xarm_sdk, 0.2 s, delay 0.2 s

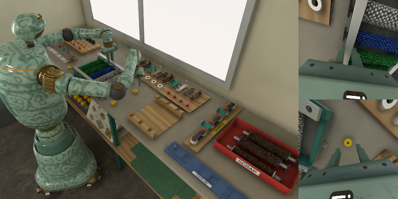R 540 -301 67, -3 0 -100, 71 -70 -2, 48. L 583 38 88, -1 -1 -100, -100 0 1, 21. Base. Camera -122 -1181 888, 50 56 -66, 74 -68 -2
right.set_servo_cartesian([540.1, -301.1, 67.3, -178.9, 1.1, 45.4])
right.set_gripper_position(373)
left.set_servo_cartesian([583.0, 37.8, 87.7, 179.5, -0.5, -89.8])
left.set_gripper_position(166)
base.move(0.0, 0.0, 0.0)

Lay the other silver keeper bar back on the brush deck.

right.set_servo_cartesian([539.9, -301.3, 67.4, -179.0, 1.1, 45.4])
left.set_servo_cartesian([580.9, 37.2, 86.3, 179.6, -0.4, -89.7])
left.set_gripper_position(0)
base.move(0.1, 0.0, 0.0)
